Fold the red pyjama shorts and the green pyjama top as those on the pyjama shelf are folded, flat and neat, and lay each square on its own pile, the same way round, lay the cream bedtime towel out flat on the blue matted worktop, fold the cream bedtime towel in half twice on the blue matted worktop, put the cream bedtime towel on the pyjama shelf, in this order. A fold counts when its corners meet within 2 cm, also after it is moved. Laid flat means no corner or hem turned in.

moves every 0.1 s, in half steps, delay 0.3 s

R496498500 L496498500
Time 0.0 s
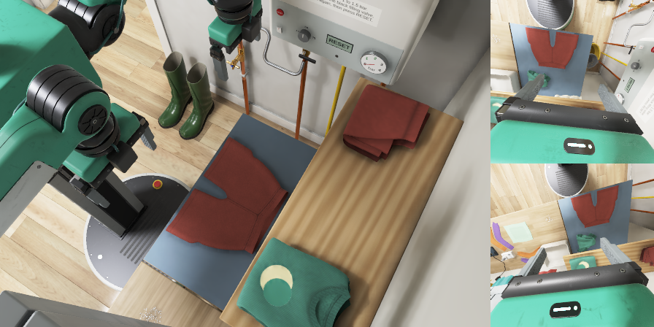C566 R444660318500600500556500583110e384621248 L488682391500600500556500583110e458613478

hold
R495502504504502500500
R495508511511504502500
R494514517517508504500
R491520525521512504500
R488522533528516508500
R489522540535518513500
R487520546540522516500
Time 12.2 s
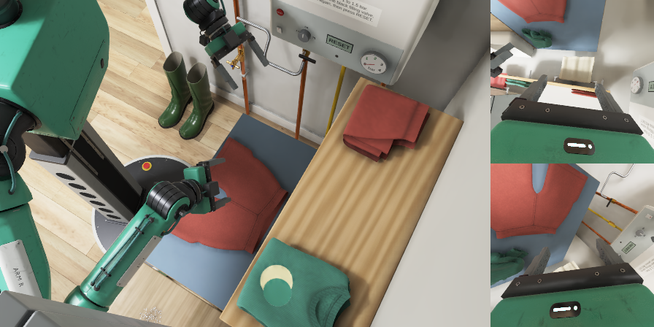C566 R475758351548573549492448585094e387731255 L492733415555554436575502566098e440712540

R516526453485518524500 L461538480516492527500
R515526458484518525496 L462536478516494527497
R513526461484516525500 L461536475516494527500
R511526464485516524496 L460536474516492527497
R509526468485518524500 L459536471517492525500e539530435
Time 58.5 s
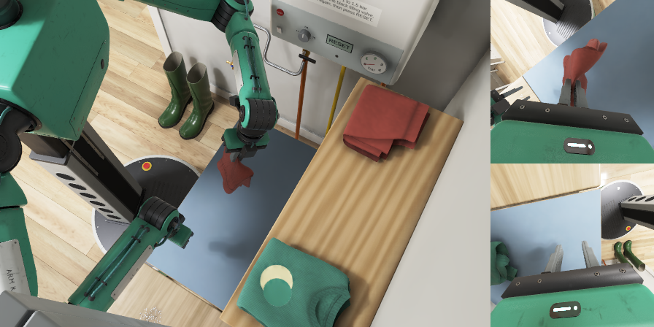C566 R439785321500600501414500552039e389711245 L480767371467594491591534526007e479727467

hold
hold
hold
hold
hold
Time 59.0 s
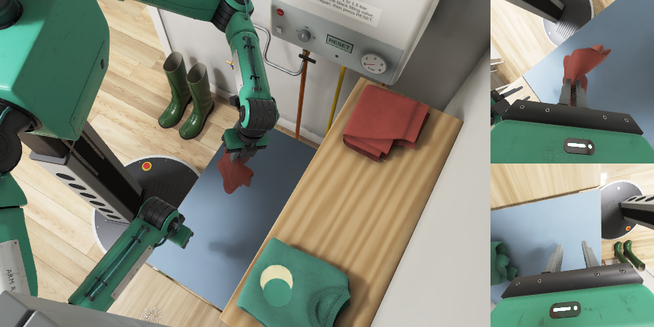C566 R439786321500600501414500552039e389711245 L480767371467594491591534526007e479727467

hold
hold
hold
hold
hold
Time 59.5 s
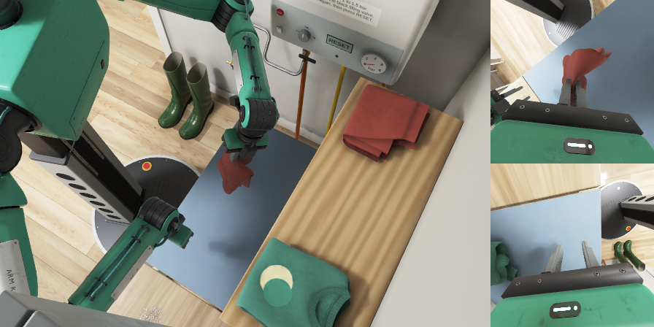C566 R439786321500600501414500552039e389711245 L480767371467594491591534526007e479727467

hold
hold
hold
hold
hold
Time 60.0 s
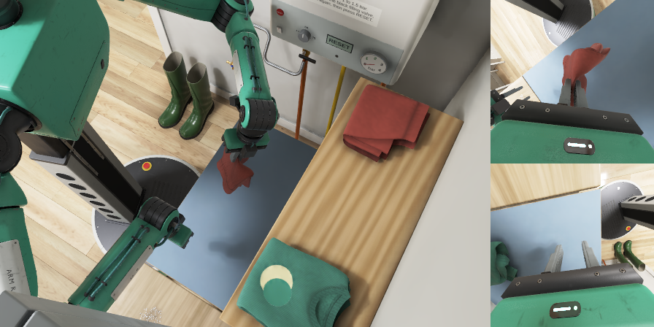C566 R439786321500600501414500552039e389711245 L480767371467594491591534526007e479727467

hold
hold
hold
hold
hold
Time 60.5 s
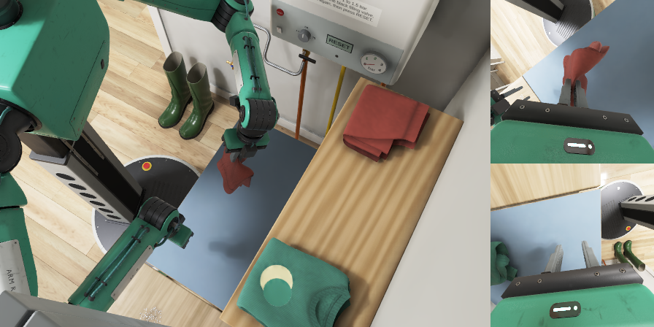C566 R439786321500600501414500552039e389711245 L480767371467594491591534526007e479727467

hold
hold
hold
hold
hold
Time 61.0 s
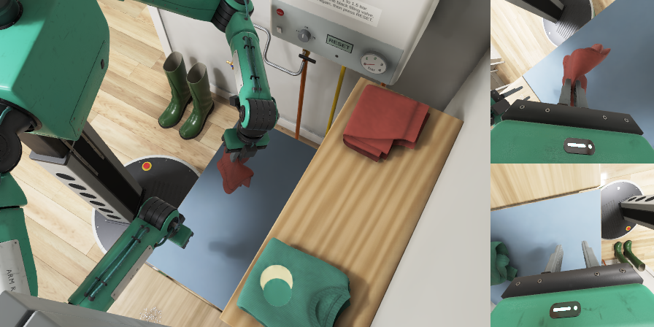C566 R439786321500600501414500552039e389711245 L480767371467594491591534526007e479727467

hold
hold
hold
hold
hold
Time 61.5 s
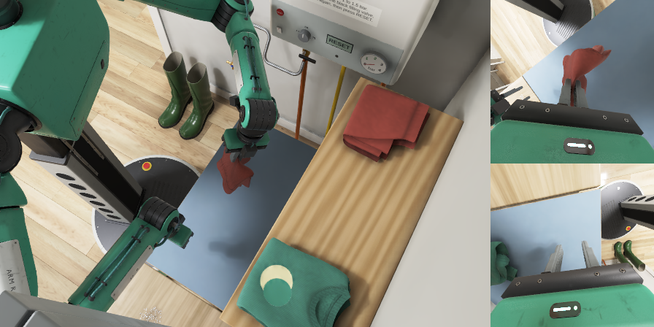C566 R439786321500600501414500552039e389711245 L480767371467594491591534526007e479727467

hold
hold
hold
hold
L499498497499486502500
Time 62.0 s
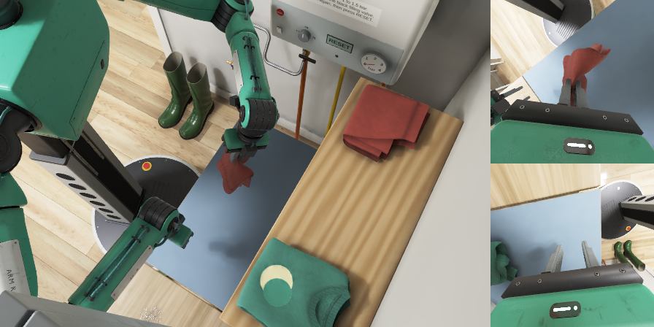C566 R439786321500600501414500552039e389711245 L480767371467594491591534526007e479727467

L500498493499474502500
L500496493499468502500
L500496493497468501500
L502496494497468501500
L502492494497468501500
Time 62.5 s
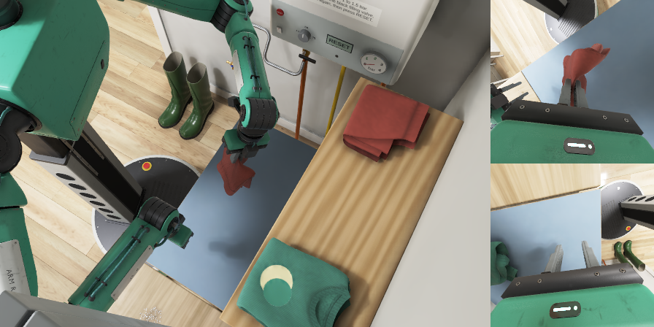C566 R439786321500600501414500552039e389711245 L480767370468594487588535534007e478728467

L502492494499468502500
L503492492499468502500e497502505
L503492492498468499500
L504490493498468499500
L503490495497470501500
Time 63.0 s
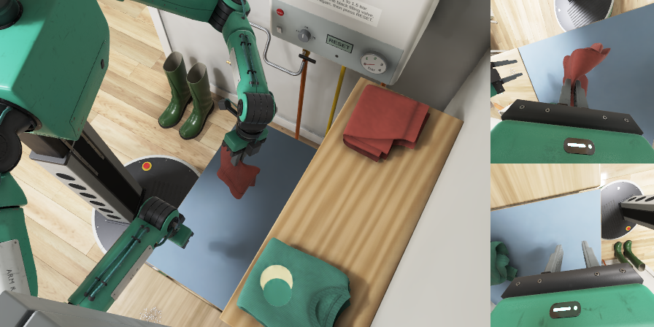C566 R439785321500600501414500552039e389711245 L481766368472593477574536557007e476731470

L503490495497470501500
L503490495497468501500
L504488493499468502500
L504486493499468502500
L504486493497468501500
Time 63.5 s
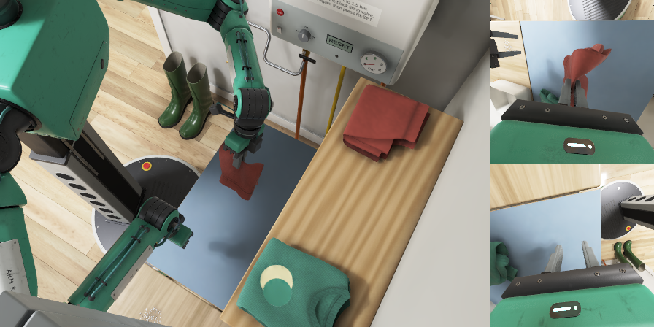C566 R439786321500600501414500552039e389710245 L482764366479593468554538575006e474733472

L506488494497468501500
L506486494497468501500
L506486494497470501500
L508486495497470501500
L507484497499468502500
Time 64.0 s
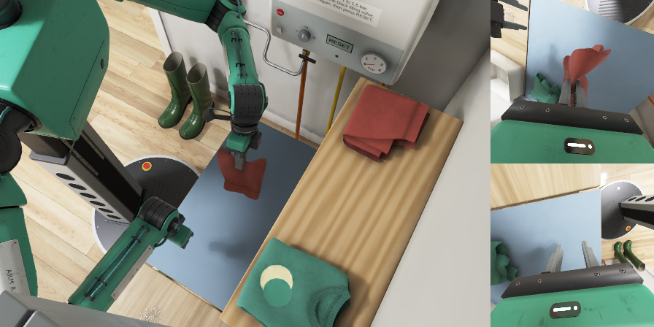C566 R439786321500600501414500552039e389710245 L484761363488592462530540587006e473735472

L507484497499468502500
L508484495498468499500
L508484495498468499500
L508482495497470498500
L507484497493472496500e499504497
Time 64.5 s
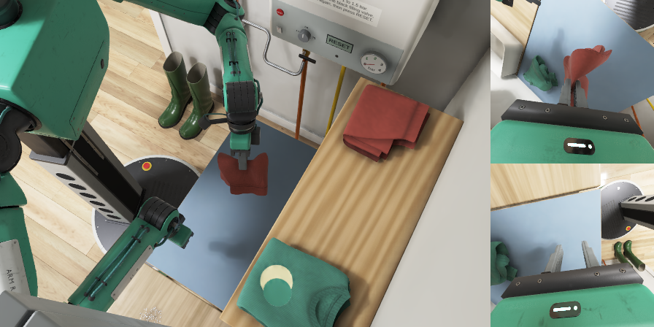C566 R439786321500600501414500552039e389710245 L486757361499591459504541591006e472737471

L503488499495482497500
hold
hold
hold
hold
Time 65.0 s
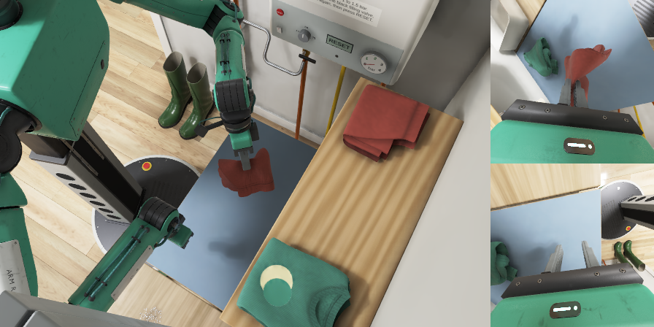C566 R439786321500600501414500552039e389711245 L489754360511589457482545588006e471738470

hold
L498498506
hold
hold
hold
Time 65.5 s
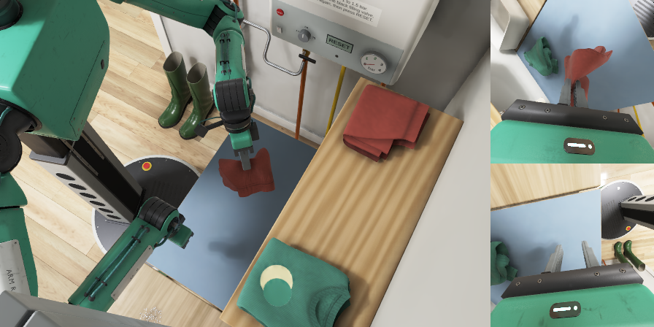C566 R439786321500600501414500552039e389711245 L489754360511589457482545588006e471738470

hold
hold
L503490499497488498500
L507480497493476496500
L509472496492470495500
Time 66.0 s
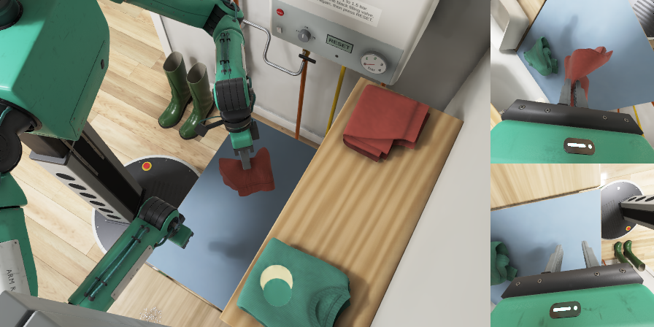C566 R439786321500600501414500552039e389711245 L489754360511589457482545588006e471738470

L511470498492470495500
L511470498492470495500
L511468498492472495500
L511464498493472493500
L511462498493470493500
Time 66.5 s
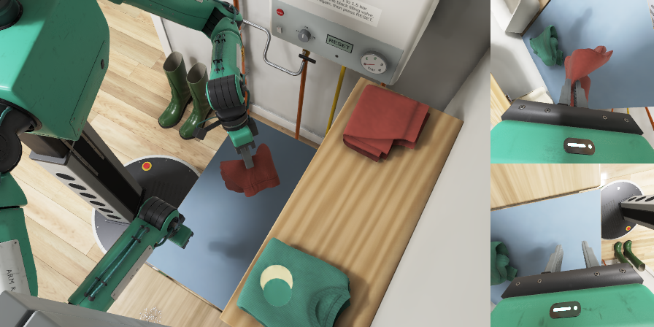C566 R439786321500600501414500552039e389711245 L491749359522587455467550580006e470739468

L511462498492470495500
L514460497492470495500
L515458498492470495500e507490474
L513456499493472493500
L514456500493472493500
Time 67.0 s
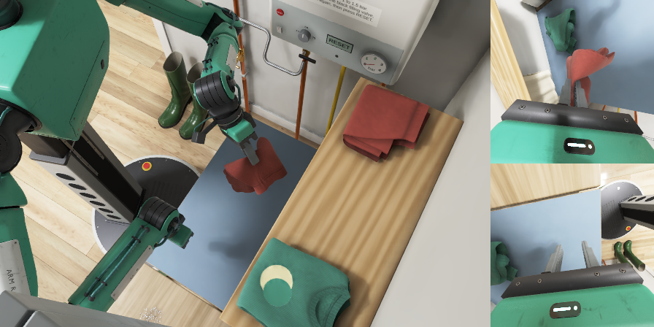C566 R439786321500600501414500552039e389711245 L495739358539581458449558563006e470740461

L514454500492470495500
L515452498492472495500
L515450498493474493500
L518450502494482494500e517474477
L521446504496492495500
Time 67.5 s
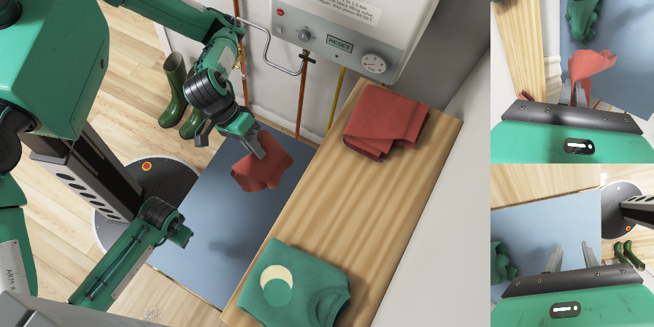C566 R439786321500600501414500552039e389711245 L499729357553577464438564546006e472737455

L525440509496498495500
L527434513496500495500
L531432515497500493500
L534426517497500493500e527458503
L536424518496500495500e527454506
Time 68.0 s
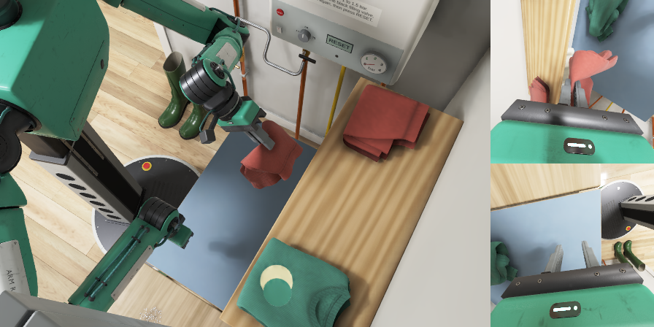C566 R439786321500600501414500552039e389711245 L505714357561572467436569534006e477729449

L538420522496500495500e526452504
L540418523496500495500e524452503
L535422523496500495500
L521450516
L507480507
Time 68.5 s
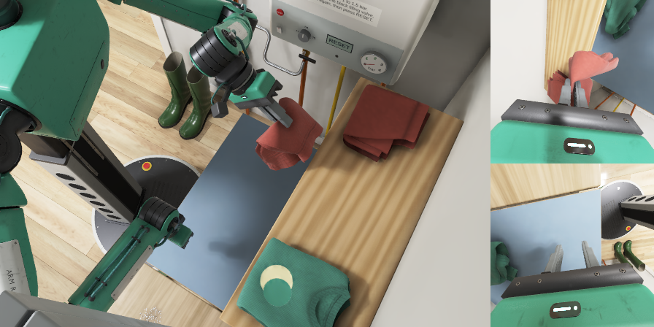C566 R439786321500600501414500552039e389711245 L514696361564569465440572533006e482720449

hold
hold
hold
hold
hold
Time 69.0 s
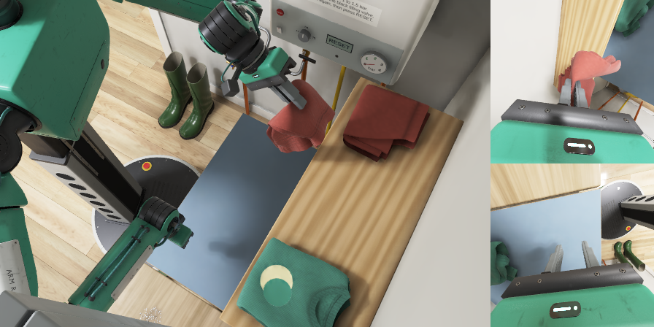C566 R439786321500600501414500552039e389711245 L520686363565567464441574532006e485714449

hold
hold
hold
hold
hold
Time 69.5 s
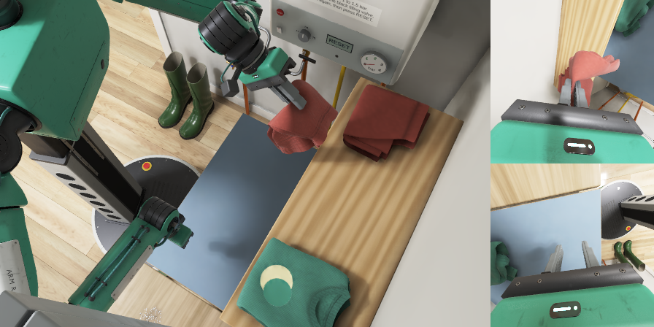C566 R439786321500600501414500552039e389711245 L520686363565567464441574532006e485714449

hold
hold
hold
hold
hold
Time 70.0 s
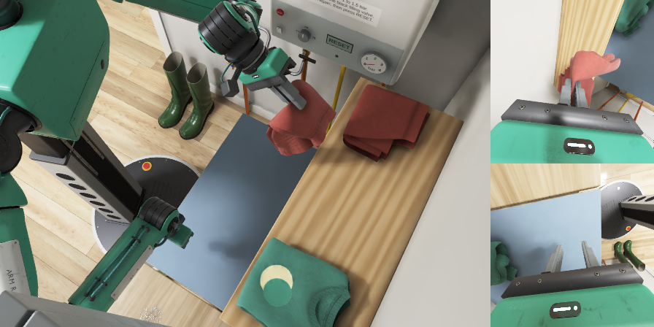C566 R439786321500600501414500552039e389711245 L520686363565567464441574532006e485714449

hold
hold
hold
hold
hold
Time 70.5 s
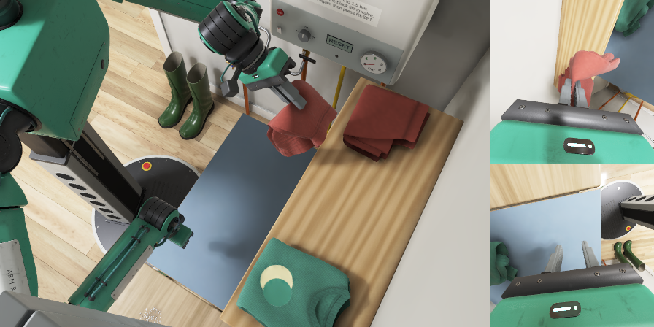C566 R439786321500600501414500552039e389711245 L520686363565567464441574532006e485714449

hold
hold
hold
hold
hold
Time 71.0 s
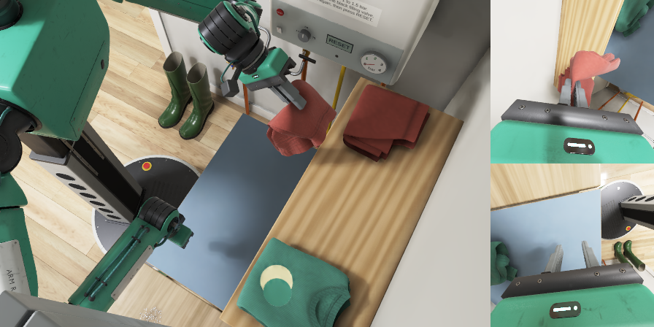C566 R439786321500600501414500552039e389711245 L520686363565567464441574532006e485714449

hold
hold
hold
hold
hold
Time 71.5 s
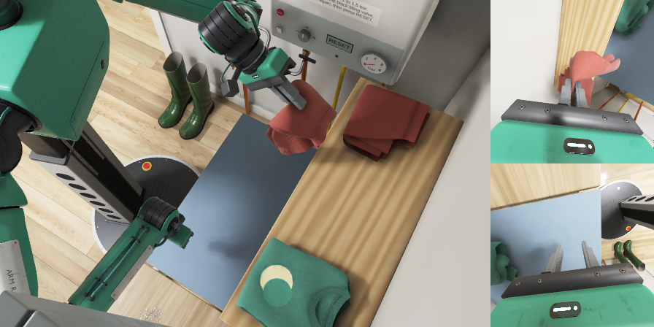C566 R439786321500600501414500552039e389711245 L520686363565567464441574532006e485714449

hold
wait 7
L535488505499500497500
L574478507
L591476506e512470508
L588480504497498498500e511470505
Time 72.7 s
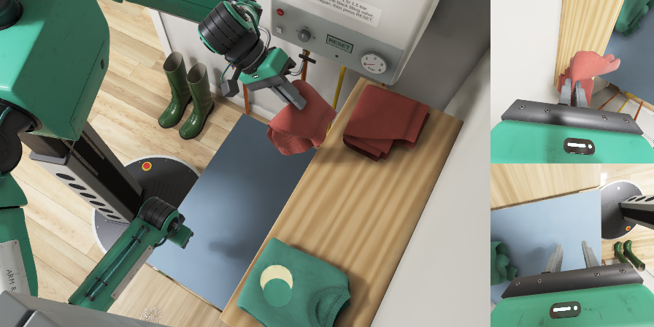C566 R439786321500600501414500552039e389711245 L520686363565567464441574532006e485714449

L585482504
L581484504498500496500
L575486501
L572492499498500496500
L571496496
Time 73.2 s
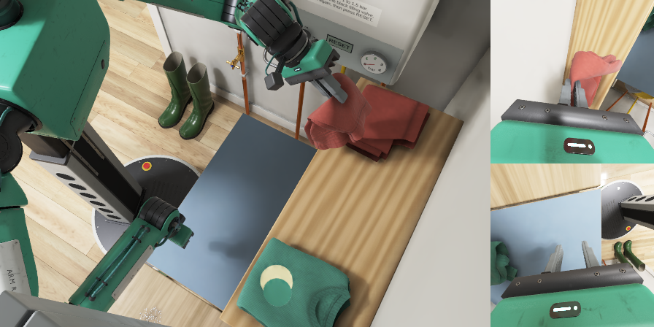C566 R439786321500600501414500552039e389711245 L542681364566566464442575531006e488707450

L575498493e506470480
L576500492e506466480
L575502491
L569504489
L560502491
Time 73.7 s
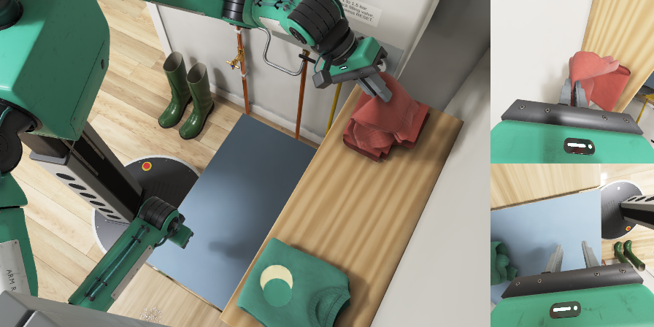C566 R439785321500600501414500552039e389711245 L562680362567565464443576531006e489701447

L545504496
L528506501
L513512506
L502516508
L495524508
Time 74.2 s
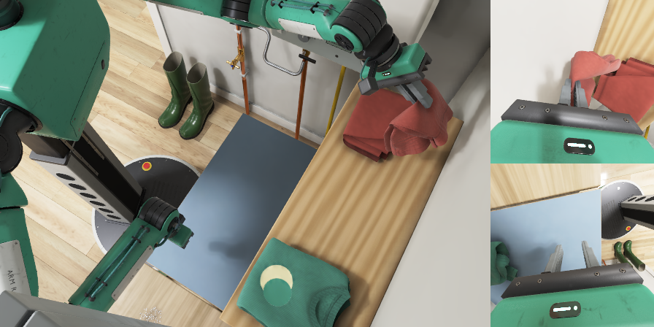C566 R439786321500600501414500552039e389711245 L581681359567565464443576531006e490692439

L492530509
L491534511
L490534512
L488536516e497526519
L484532518499500502500
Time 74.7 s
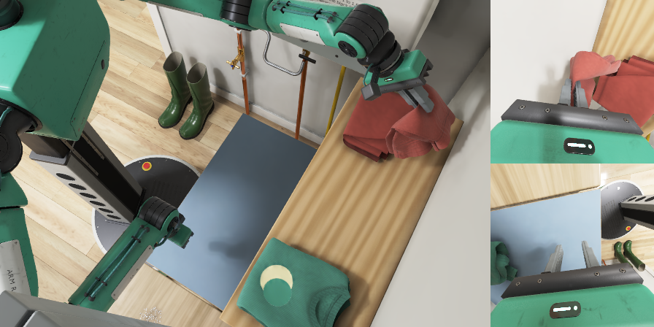C566 R439785321500600501414500552039e389711245 L582687360567564464444576531006e489696441

L481532523501500503500
L475534524501500503500
L474534526501500503500
L473534528501500503500
L481520519
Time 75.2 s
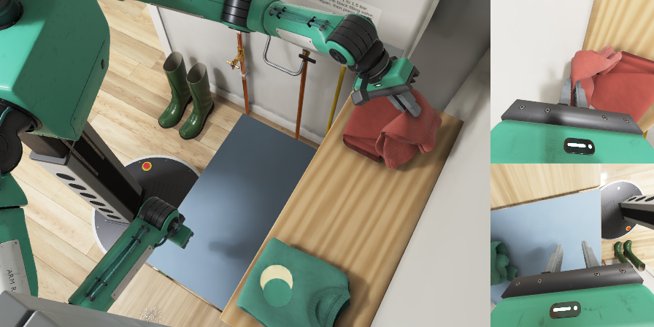C566 R439786321500600501414500552039e389711245 L579697364567565464443576531006e488704447

hold
L498498503
hold
hold
hold
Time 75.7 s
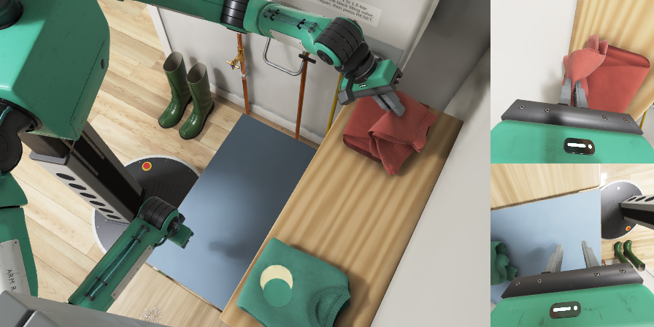C566 R439785321500600501414500552039e389711245 L574703368566566464442575532006e486711452

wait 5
L492506509502500501500
L485516516502500504500
L481520519502498504500
L482516517502498504500
L484518518501500506500
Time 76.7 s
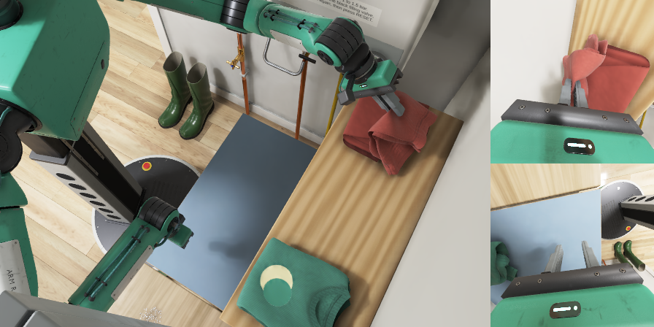C566 R439786321500600501414500552039e389711245 L574704368565567464441574532006e486712452

L484518518501500506500
L484516518
L482516517502500504500
L482516517501500506500
L485514516503500507500e499502513
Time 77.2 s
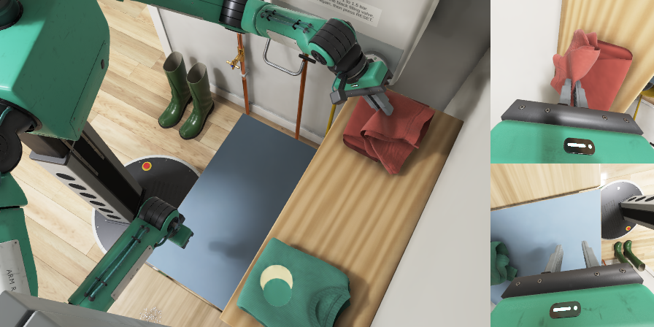C566 R439786321500600501414500552039e389711245 L569710373562571466438571534006e485716457

L485514516504500505500
L485514516504500505500
L484514518503498507500
L486510517501498506500
L490506512
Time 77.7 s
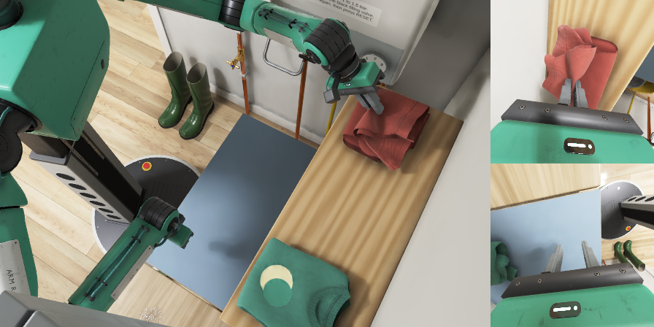C566 R439786321500600501414500552039e389711245 L566714376559574468435567536006e484718460

hold
hold
hold
hold
L495500504
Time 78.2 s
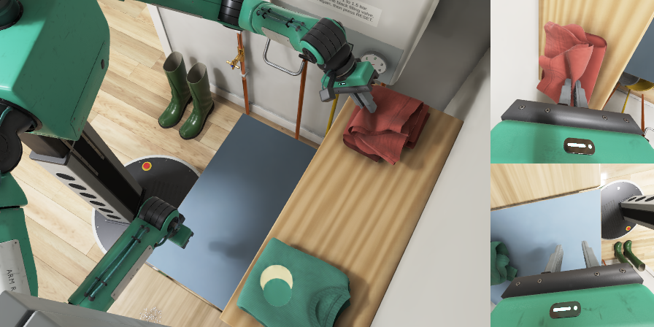C566 R439786321500600501414500552039e389711245 L563717379557576469433565536006e483720462

L491500506
L490500508
L490500508
L491500506
hold
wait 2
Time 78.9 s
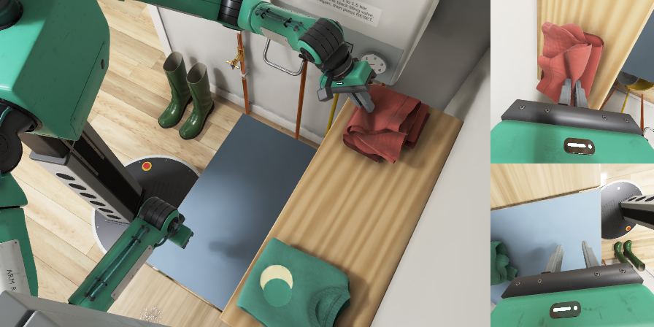C566 R439786321500600501414500552039e389711245 L562718379557576469433565536006e483721463

L506496499500500500504
L510492495500500500516
L510490495
L509490496500500500511
L506490499
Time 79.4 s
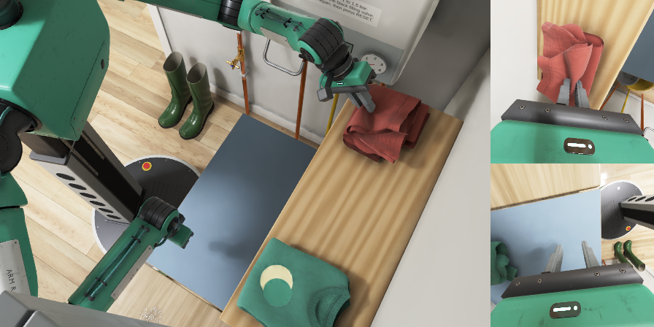C566 R439785321500600501414500552039e389711245 L563718379557576469433565537021e483721463

L502490501500500500511
L501490503
L498490503
L494490506
L490492508500500500503
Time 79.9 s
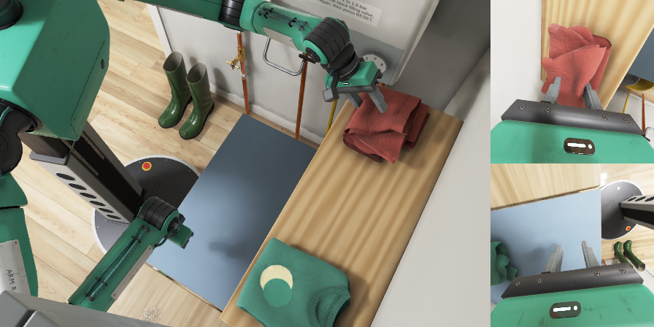C566 R439786321500600501414500552039e389711245 L565716378557577470433564537044e484718460

L485492512
L480492513
L475490517
L469490518
L467490519e496504521
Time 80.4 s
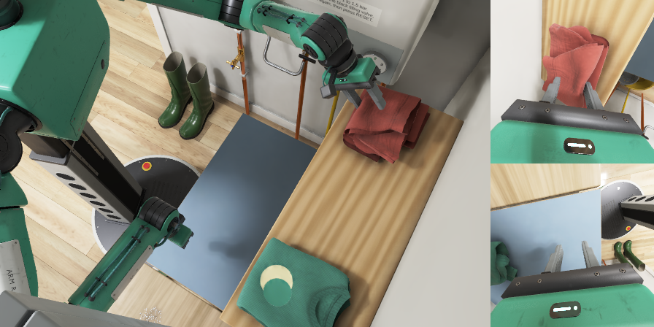C566 R439786321500600501414500552039e389711245 L563714379557577470433564537047e484718461

L465490518500500500504
L459486516498500499500
L449484510
L434480503498500499500
L421478497499500497503
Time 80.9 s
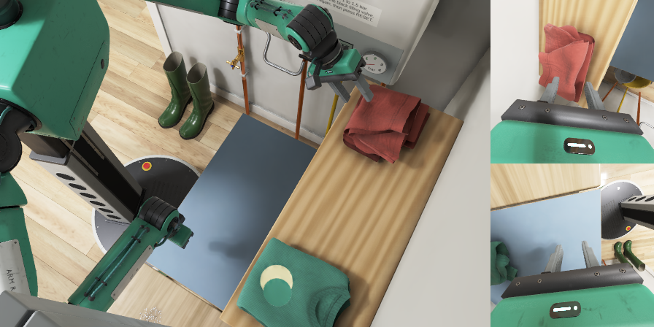C566 R439785321500600501414500552039e389710245 L555711383557576470433565537051e483720466

L410476492499500497500e494510501
L411476491499500497500e497506498
L444484495498500499500
L479494499
L496500502
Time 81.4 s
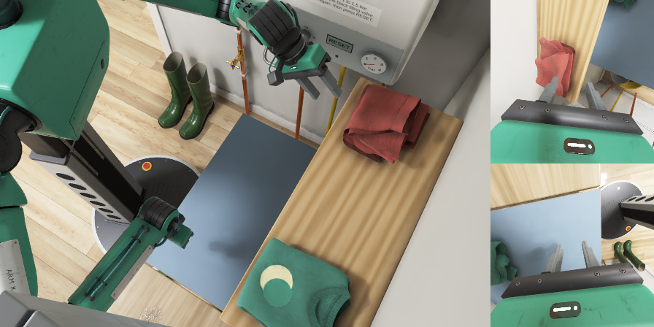C566 R439785321500600501414500552039e389710245 L535706382559575468435567536054e481723469

hold
hold
L497496501e489524472
Le476548444
Le467556429
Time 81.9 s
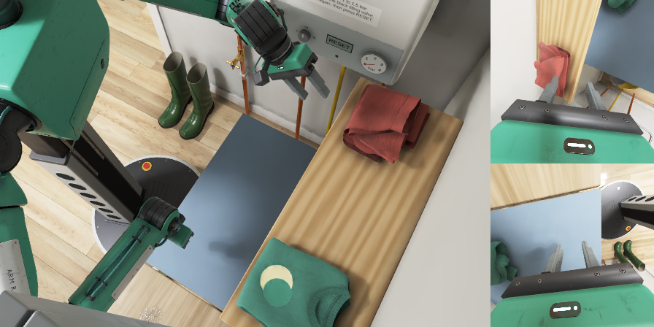C566 R439786321500600501414500552039e389710245 L530705382559574468435567535054e480724468

L497498501e464550427
Le463546424
Le460540422
Le460532422
Le465522435
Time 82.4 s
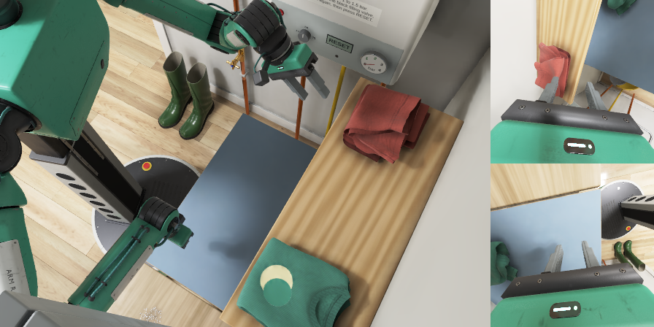C566 R439785321500600501414500552039e389710245 L530705381559574468435567535054e474735455

hold
hold
hold
L505496503507512497500
L509496501515522495497
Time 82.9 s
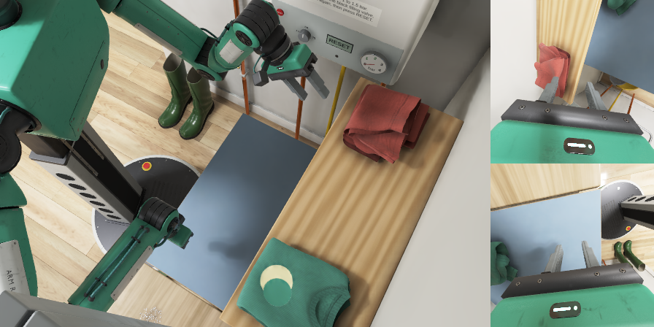C566 R439786321500600501414500552039e389711245 L530705382559574468435567535054e465742438

L511496502518526495500
L512498503518526495500
L514496504516526494500
L515496502516524494500
L515498502518524495500
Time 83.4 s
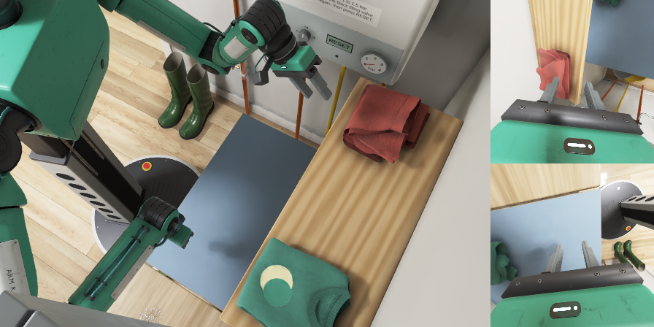C566 R439786321500600501414500552039e389711245 L533705382556576468443564552051e468740441

L515498502518526495497
L515496502518526495500
L515496502516526494500
L516496501516526494500
L517500504518524495500
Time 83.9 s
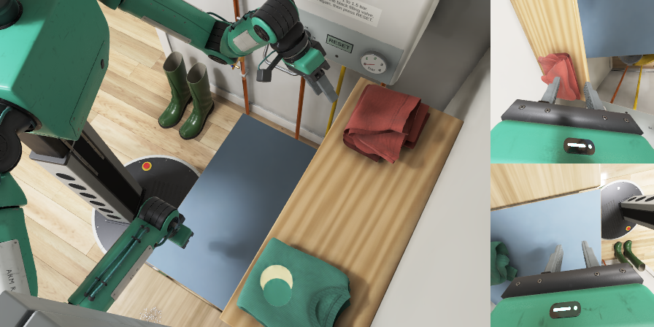C566 R439786321500600501414500552039e389711245 L537705381553578467461556573048e473735446

L517498504518524495500
L516498501518526495497
L518496502516526494500
L518498502516524494500
L518498502518524495500
